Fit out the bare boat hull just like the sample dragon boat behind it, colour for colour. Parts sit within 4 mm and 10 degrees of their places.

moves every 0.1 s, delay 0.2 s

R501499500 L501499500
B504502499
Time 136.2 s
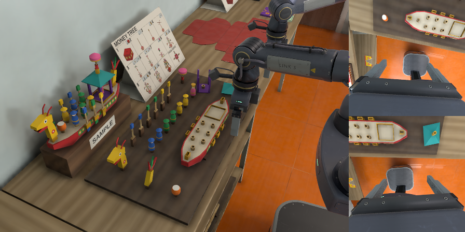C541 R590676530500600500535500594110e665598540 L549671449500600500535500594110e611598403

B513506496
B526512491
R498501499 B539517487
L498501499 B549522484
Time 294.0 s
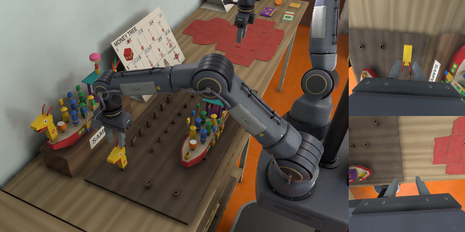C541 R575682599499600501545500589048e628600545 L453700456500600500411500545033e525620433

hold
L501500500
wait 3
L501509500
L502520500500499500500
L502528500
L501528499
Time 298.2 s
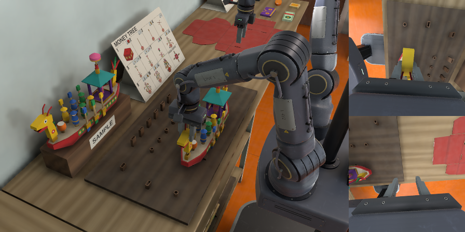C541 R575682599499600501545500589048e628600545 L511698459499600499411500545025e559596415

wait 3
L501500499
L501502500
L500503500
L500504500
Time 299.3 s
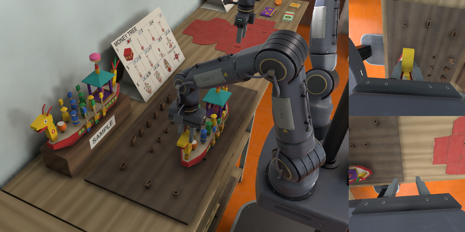C541 R575682599499600501545500589048e628600545 L511700459499600499411500545025e558596417

L501504500501500499500
L501504501501500499500
L501504500
L501504500501500500500
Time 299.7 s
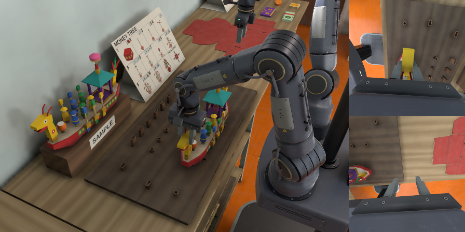C541 R575682599499600501545500589048e628600545 L510702459500600500411500545025e558596417

L501503500
hold
L501500499
L501500499
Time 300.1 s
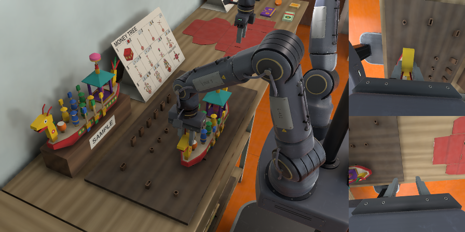C541 R575682599499600501545500589048e628600545 L511703460500600501410500545025e557596418

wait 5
L500500499500500500510
hold
hold
hold
hold
L501500499
L501496499
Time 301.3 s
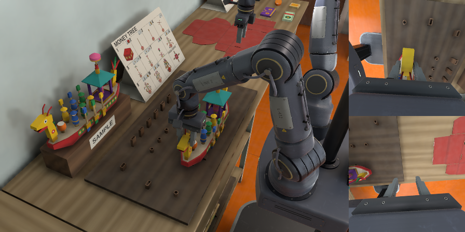C541 R575682599499600501545500589048e628600545 L511704460500600501411500545035e557597418

L501488499
L501475499
L502460499
L509452494
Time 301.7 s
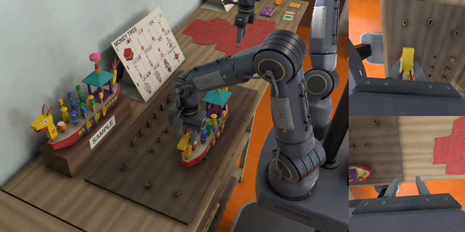C541 R575682599499600501545500589048e628600545 L511700460500600501411500545035e558596417

L521452486
L533461477
L543477471
L547490469
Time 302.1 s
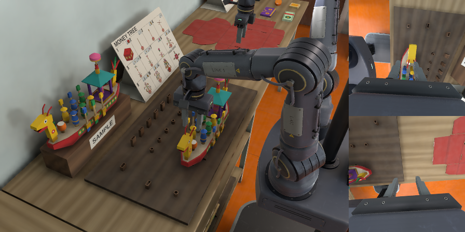C541 R575682599499600501545500589048e628600545 L516681456500600501410499545035e566595405

L549497468
L543500472
L533501478
L519501487
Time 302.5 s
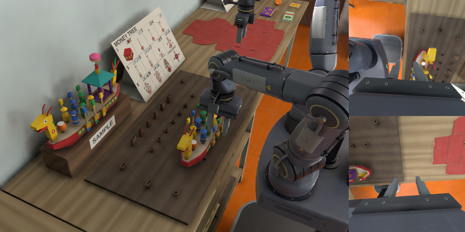C541 R575682599499600501545500589048e628600545 L535677443500600501411499545035e578599383

hold
L503500499
hold
hold
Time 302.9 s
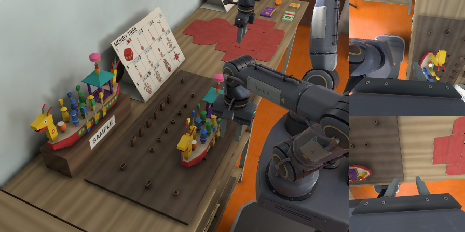C541 R575682599499600501545500589048e628600545 L542677439500600501411500545035e583604373

hold
hold
hold
hold
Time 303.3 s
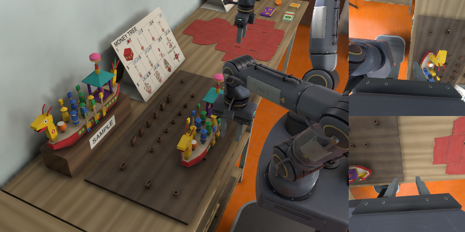C541 R575682599499600501545500589048e628600545 L542677439500600501411500545035e582604373

hold
hold
hold
hold
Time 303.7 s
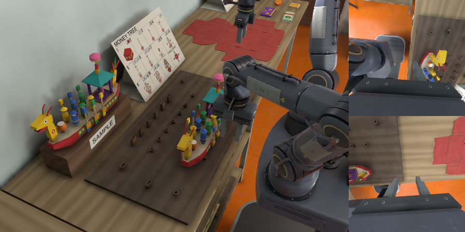C541 R575682599499600501545500589048e628600545 L542677439500600501410500545035e582604373

done
